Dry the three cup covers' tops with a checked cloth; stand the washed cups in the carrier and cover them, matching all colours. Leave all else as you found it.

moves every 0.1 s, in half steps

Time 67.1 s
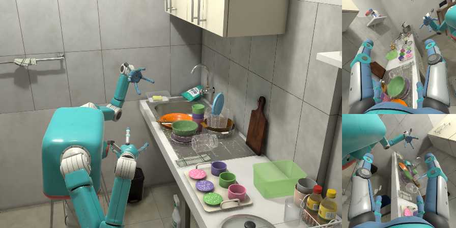C523 R450671566495509599600499505126t500427623i572500623m500572623r428500623e431729487 L451646715548507412414481452126t500573623i573500623m500427623r427500623e400709748

R498498500 L498498500
R498494500 L498494500
R498486500e492484490 L498486500e500490500
R498476500e487468485 L498474500e498478498
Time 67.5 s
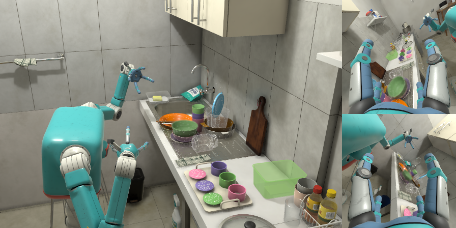C523 R450669566495509599600499505126t500427623i572500623m500572623r428500623e430727486 L450644715548507412414481452126t500573623i573500623m500427623r427500623e400708748

R498466500e484460489 L496466499e498468498
R498458500e488452489 L498458500e498462498
R498450500e494446489 L498450500e500454500
R498448500500500498500e498446489 L498448500500500498500e500452500
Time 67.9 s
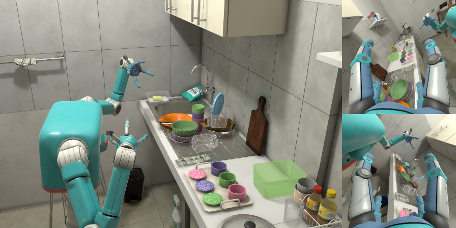C523 R450659566495509599600499505126t500427623i572500623m500572623r428500623e428717483 L450635715548507412414481452126t500573623i573500623m500427623r427500623e400699748

R498454500e495452493 L498454500e498458500
R498458500e493458496 L498458500e498460498
R500458500e493458496 L500460500e498460498
R500458500e493456496 L500458500e498460498
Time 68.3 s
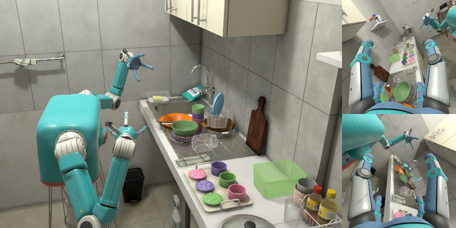C523 R450650566495509599600498505126t500427623i572500623m500572623r428500623e427706482 L450626715548507412414482452126t500573623i573500623m500427623r427500623e400689748

R498458500e495456497 L498456500e498458500
R498458500e495458497 L498458500e496460499
R500462500e494460499 L498462500e496462497
R500460500e495458497 L500460500e498462498
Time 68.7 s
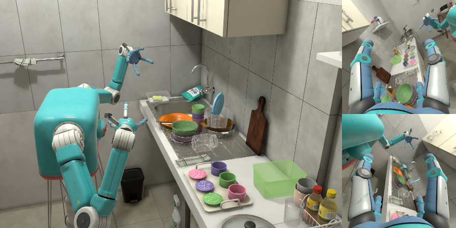C523 R450641566495509599600498505126t500427623i572500623m500572623r428500623e426696481 L450617715548507412414481452126t500573623i573500623m500427623r427500623e399680748

R498460500e495458497 L500460500e498462498
R498458500e496458497 L500458500e498460500
R500460500e496460499 L498462500e498462500
R500460500e494460499 L498462500e498462498
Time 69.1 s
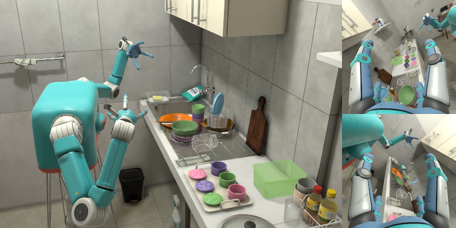C523 R450632566495509599600498505126t500427623i572500623m500572623r428500623e426687480 L450608715548507412414481452126t500573623i573500623m500427623r427500623e399672747

R500458500e494458499 L500458500e498460498
R498458500500500502500e495456497 L500456500e498458500
R498456500e496456497 L498456500500500502500e498458500
R500456500e496456497 L498456500e498458500
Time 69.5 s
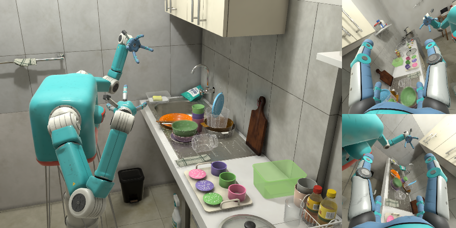C523 R450623566495509599600499505126t500427623i572500623m500572623r428500623e425677480 L450599715547507412414481452126t500573623i573500623m500427623r427500623e399662747

R500458500e495456497 L500458500e496460499
R498464500e490462498 L500466500e494466499
R498474500e488470500 L498474500e495474497
R498484500e490482498 L498484500e496486497
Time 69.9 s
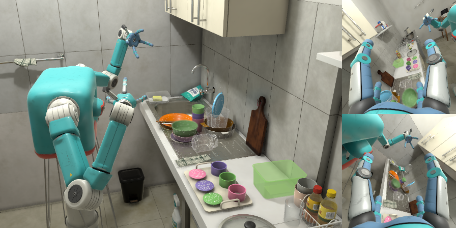C523 R450617566495509599600499505126t500427623i572500623m500572623r428500623e423669479 L450593715548507412414481452126t500573623i573500623m500427623r427500623e398654747

Re496494497
L500496500
hold
R500496500
hold
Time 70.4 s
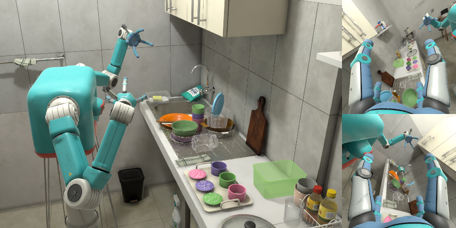C523 R450617566495509599600499505126t500427623i572500623m500572623r428500623e423668479 L451592715548507412414481452126t500573623i573500623m500427623r427500623e398654747

B500500501
B500500505
B500500512
B500500521
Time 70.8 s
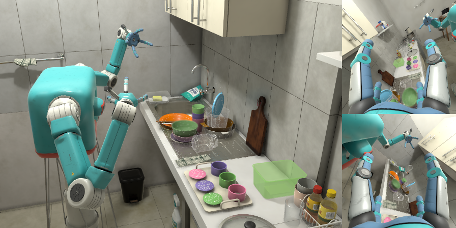C523 R451617567493509599600499507126t500427623i572500623m500572623r428500623e424668479 L449592716549507413415481450126t500573623i573500623m500427623r427500623e396654747

L494496501 B500501529
B500502535
R500498502 B500502541
R502498502 B500503548
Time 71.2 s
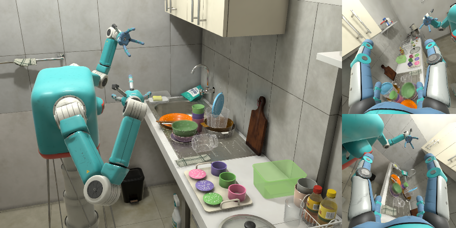C523 R455617575482509598598499518126t500427623i572500623m500572623r428500623e437668484 L436592722558507419421481441126t500573623i573500623m500427623r427500623e382654747

L498498502 B500504553
B500506558
B500507564
B500508568
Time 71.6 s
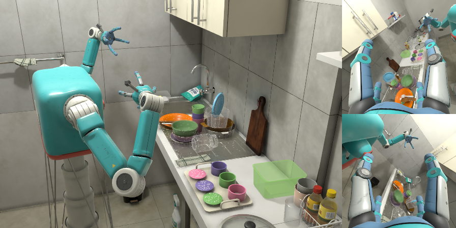C523 R460617588465509593594499535126t500427623i572500623m500572623r428500623e458668495 L415592730572507431433481428126t500573623i573500623m500427623r427500623e359654745

B500510571
B500512574
R500498502 L498498500 B501514578
B502516580
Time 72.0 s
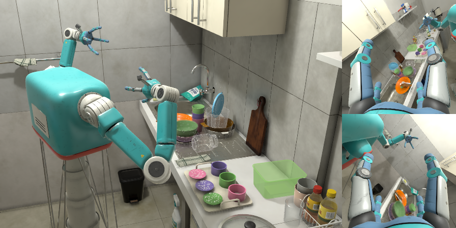C523 R463617604447509585585499553126t500427623i572500623m500572623r428500623e481668514 L391592734584507446448481417126t500573623i573500623m500427623r427500623e329654736

B502517580
B502519579
B503521581
L500498502500498500500 B504523580
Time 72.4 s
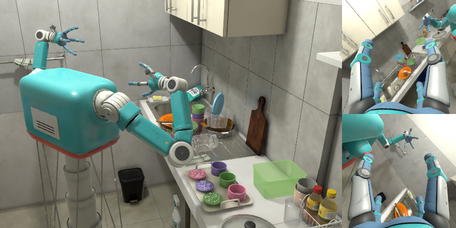C523 R461617627425509566566499575126t500427623i572500623m500572623r428500623e502668542 L355592731596507473475481405126t500573623i573500623m500427623r427500623e299654719

B504525575
B504527569
B504529563
B503531560
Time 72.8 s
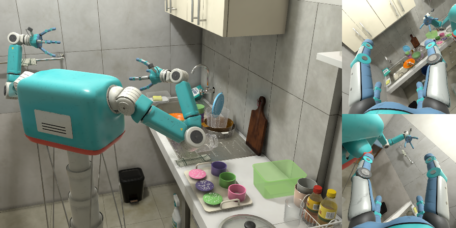C523 R456617647412509546546499589126t500427623i572500623m500572623r428500623e516668576 L328592723600507497499481402126t500573623i573500623m500427623r427500623e276654696

B502532559
B501534555
B501536552
B501537548
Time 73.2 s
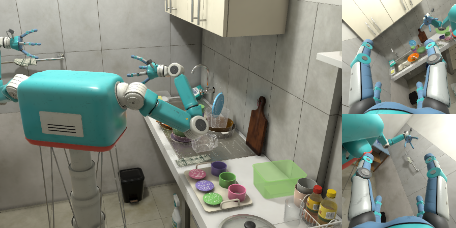C523 R448617662404509528528499596126t500427623i572500623m500572623r428500623e521668604 L307592711598507517518481404126t500573623i573500623m500427623r427500623e262654674

B501539540
R500498498 L502498500500502500500 B500540531
B499542525
B498543522
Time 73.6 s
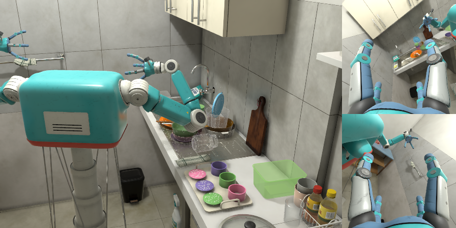C523 R443617671402509517517499599126t500427623i572500623m500572623r428500623e522668623 L298592703596507527528481406126t500573623i573500623m500427623r427500623e256654660

B498544521
L500496500 B498545516
B498545507
hold
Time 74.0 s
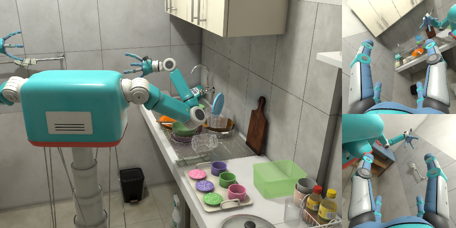C523 R440617675401509512512499599126t500427623i572500623m500572623r428500623e521668632 L294593701595507532532481407126t500573623i573500623m500427623r427500623e253654654

B499546492
B502546481
R500498502 L500500502 B506546460
L503500507 B510545439
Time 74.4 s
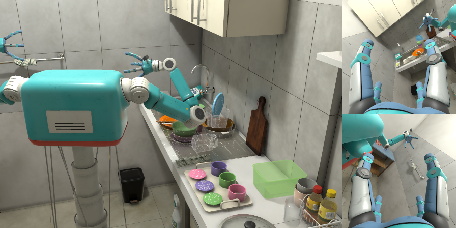C523 R441616677401509514514499599126t500427623i572500623m500572623r428500623e522667634 L295592705595507530531481407126t500573623i573500623m500427623r427500623e254654657

R504498499 B512544423
L502498500 B514542412
R500498498 L502498500 B517539405
L504498503 B519537399
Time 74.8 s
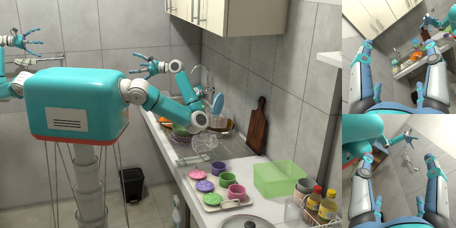C523 R451616673405509531531499595126t500427623i572500623m500572623r428500623e523668619 L313592727599507513514481403126t500573623i573500623m500427623r427500623e262654685

R502500500500502500500 B520535394
B521532393
B522529394
L502498500 B522526396
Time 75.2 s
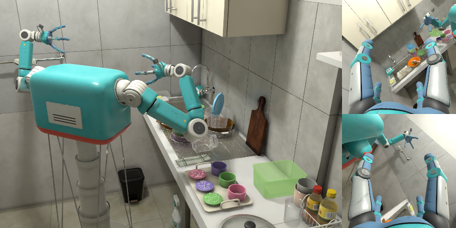C523 R462617667414509550550499587126t500427623i572500623m500572623r428500623e521668597 L337592748600507493495481402126t500573623i573500623m500427623r427500623e282654720

B521525398
B520522405
B518519414
B516517422
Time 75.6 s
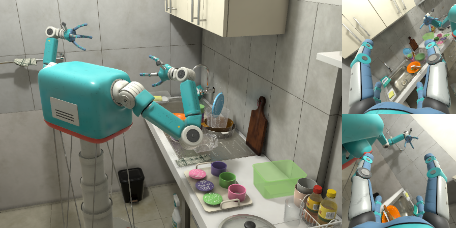C523 R472617659427509567568499574126t500427623i572500623m500572623r428500623e515668579 L367592765596507472474481405126t500573623i573500623m500427623r427500623e305654747

B514516430
B510514444
R500498500500498500500 L498498498 B507513461
L496496497
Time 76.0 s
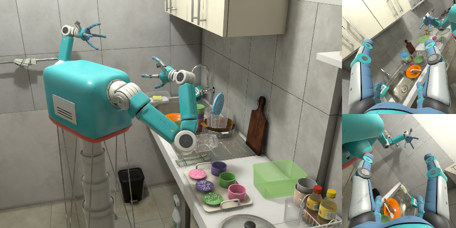C523 R475617653434509575575499566126t500427623i572500623m500572623r428500623e508668568 L383592770592507461463481409126t500573623i573500623m500427623r427500623e321654761

R498496502 L494496499
R496496497
hold
R500498500
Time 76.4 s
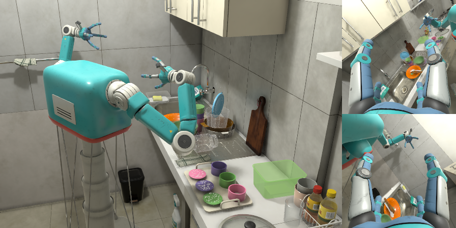C523 R475617652435509576576499565126t500427623i572500623m500572623r428500623e507668566 L384592769591507460462481410126t500573623i573500623m500427623r427500623e323654762

hold
hold
hold
R513514505492506500500t500506500i494500500m500494500r506500500 B500500500
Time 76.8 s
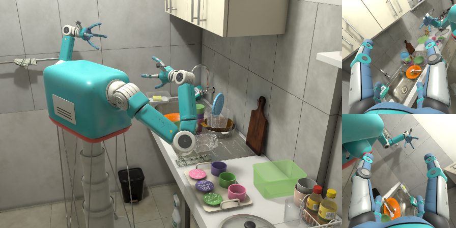C523 R475617652436510576576499565126t500428623i572500623m500572623r428500623e507668566 L384592770591507460462481410126t500573623i573500623m500427623r427500623e323654762

R528530512484512501500t500512500i488500500m500488500r512500500
R536544513478516500500t500511500i489500500m500489500r511500500
R547554520474520499500t500509499i490500499m500490499r510500499
R553560523471522500500t500506499i490500499m500490499r510500499
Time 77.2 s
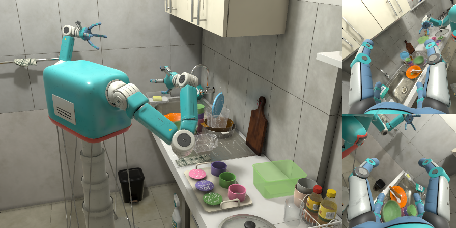C523 R485628656446524581584510553104t500441623i558500623m500558623r442500623e506664560 L384592770591507460462481410126t500573623i573500623m500427623r427500623e323654762

R549558518469522500500t500505500i489500500m500489500r511500500
R548558516469522500500t500505500i488500500m500488500r512500500
R548558516471522500500t500506500i488500500m500488500r512500500
R546560513471522500500t500508500i495500500m500495500r505500500
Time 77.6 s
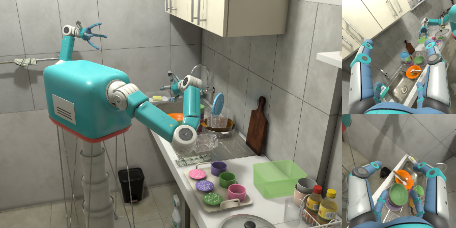C523 R496643660459542581591521535084t500448623i545500623m500545623r455500623e507658556 L384592770591507460462481410126t500573623i573500623m500427623r427500623e323654762

R545560509469522500500t500509500i495500500m500495500r505500500
R542560504469522500500t500509500
R541560500471522500500t500500501i493500499m500493499r507500499
R537560497471522500500t500511499i479500496m500479496r521500496
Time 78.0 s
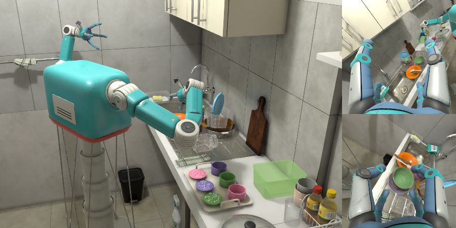C523 R505655661470558576595527516073t500456623i541500623m500541623r459500623e509651554 L384592770591507460462481410126t500573623i573500623m500427623r427500623e323654762

R536560493469522500500t500504500i495500500m500495500r505500500
R533558490469522500500t500502500i505500501m500505501r495500501
R529558485471522500500
R526556483471522500500t500498500
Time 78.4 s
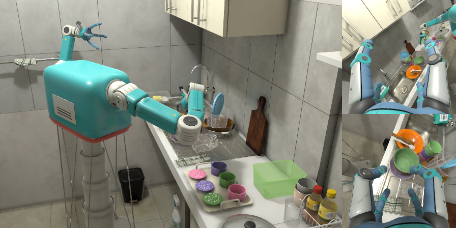C523 R513671658483576563595528491068t500459623i539500623m500539623r461500623e511646554 L384592770591507460462481410126t500573623i573500623m500427623r427500623e323654762

R524554480469522500500
R521554476469522500500
R518552473471520500500
R514550470471520500500
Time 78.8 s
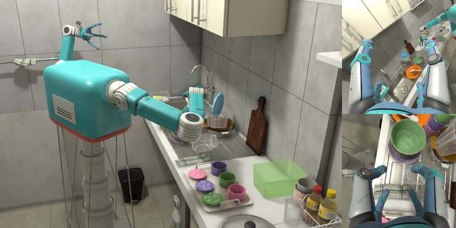C523 R518684652492588546592524470070t500458623i541500623m500541623r459500623e512644556 L384592770591507460462481410126t500573623i573500623m500427623r427500623e323654762

R512546470469522500500
R509544467469522500500
R505542466471522500500
R501538464471522500500
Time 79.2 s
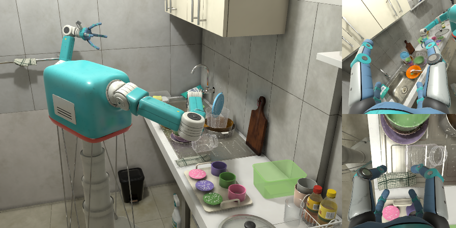C523 R520695644498597526585515450070t500458623i541500623m500541623r459500623e514644558 L384592770591507460462481410126t500573623i573500623m500427623r427500623e323654762

R500538461469520500500
R498544459469520500500
R498552461471520500500
R500556471480516500500
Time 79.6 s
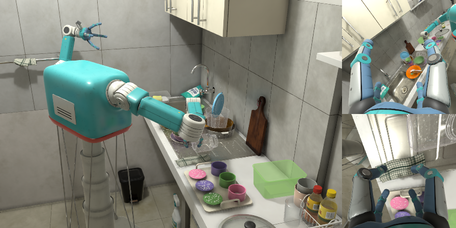C523 R520706635500600504576503435070t500458623i541500623m500541623r459500623e514647561 L384592770591507460462481410126t500573623i573500623m500427623r427500623e323654762

R499552484488510500500
R498530491
R498508498
hold
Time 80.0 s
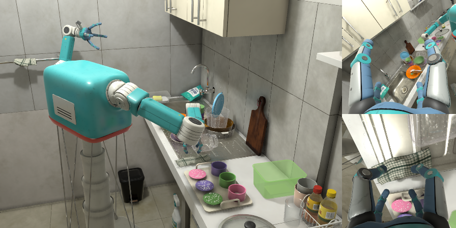C523 R520712633500600500574500433070t500458623i541500623m500541623r459500623e513651562 L384592770591507460462481410126t500573623i573500623m500427623r427500623e323654762

hold
hold
hold
R498496500
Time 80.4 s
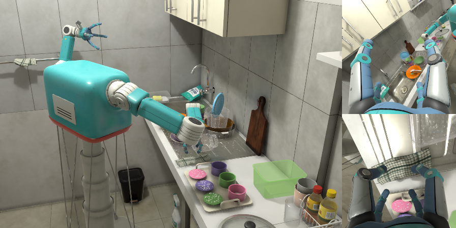C523 R520711634500600500574500433070t500458623i541500623m500541623r459500623e513651562 L384592770591507460462481410126t500573623i573500623m500427623r427500623e323654762

R498494500
hold
R500496498
hold
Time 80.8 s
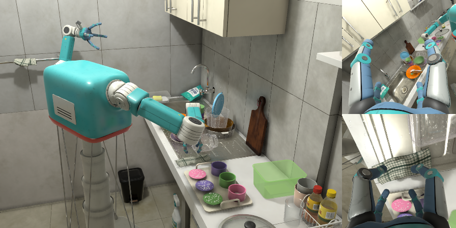C523 R520711633500600500574500433070t500458623i541500623m500541623r459500623e513650561 L384592770591507460462481410126t500573623i573500623m500427623r427500623e323654762

hold
R502508502500492500500t500505500i495500500m500495500r505500500
R504520503500484500500
R505528505500478500500t500505500i495500500m500495500r505500500
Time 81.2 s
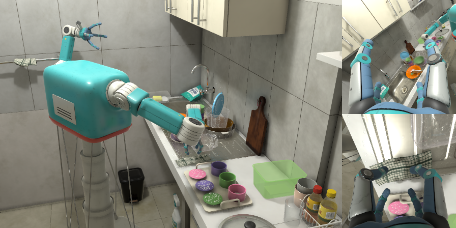C523 R521714634500600500579500439062t500462623i538500623m500538623r462500623e513651562 L384592770591507460462481410126t500573623i573500623m500427623r427500623e323654762

R507534505500474500500t500503499i495500499m500495499r505500499
R507534505500474500500t500512497i483500496m500483496r517500496
R507532505500476498500t500504499i495500499m500495499r505500499
R503528505500484498500t500510498i487500497m500487497r513500497
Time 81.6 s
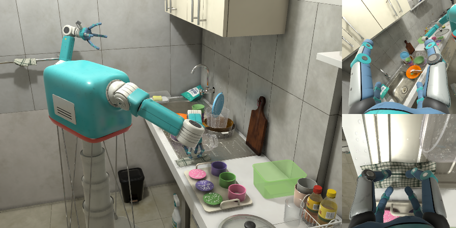C523 R522722635500600500589500455044t500470622i528500621m500528621r472500621e513655564 L384592770591507460462481410126t500573623i573500623m500427623r427500623e323654762

R502524500500492500500t500495502i507500502m500507502r493500502
R500524498500496500500
R498522500
R498512500
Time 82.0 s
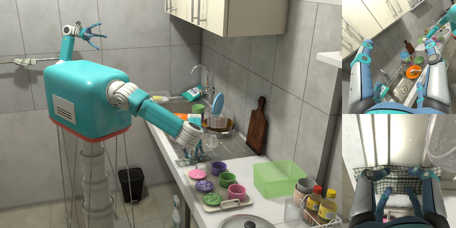C523 R522727636500600500591500458052t500466623i533500623m500531623r468500622e512658565 L384592770591507460462481410126t500573623i573500623m500427623r427500623e323654762

Rt500499500i502500500m500504501r497500501
R500504498t500506500i495500500m500496501r503500501
Ri495500500
hold
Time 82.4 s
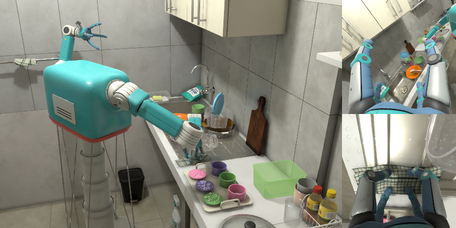C523 R523727636500600500591500458046t500470623i531500623m500529623r470500622e512658566 L384592770591507460462481410126t500573623i573500623m500427623r427500623e323654762

Rt500506500i495500500m500495500r503500501
Rt500505500i495500500m500495500r503500501
Rt500506500i495500500m500495500r503500501
Rt500506500i495500500m500495500r503500501
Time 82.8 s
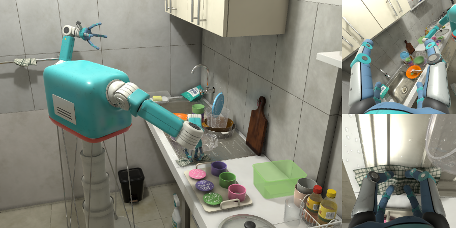C523 R523727636500600500591500458033t500477623i525500623m500523623r476500622e512658566 L384592770591507460462481410126t500573623i573500623m500427623r427500623e323654762

Rt500506500i495500500m500495500r503500501
Rt500506500i495500500m500495500r503500501
Rt500506500i495500500m500495500r504500501
Rt500506500i495500500m500495500r504500501
